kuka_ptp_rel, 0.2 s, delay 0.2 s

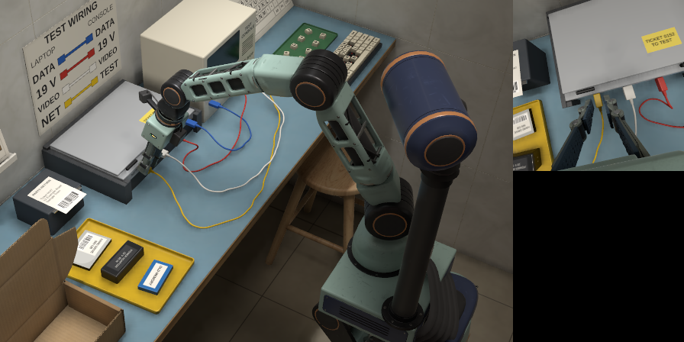R joints -25 25 -21 97 11 39 -1, 619 71 81, 35 1 -94, 1 -100 0, 25. Torso joints 202. Base. Camera -295 1242 1412, 34 -65 -68, -87 -49 4

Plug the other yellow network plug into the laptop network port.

PTP_REL {A1 -1.89, A2 -4.87, A3 -0.97, A4 1.79, A5 -2.63, A6 2.68, A7 1.99}
GRIP(64.9)
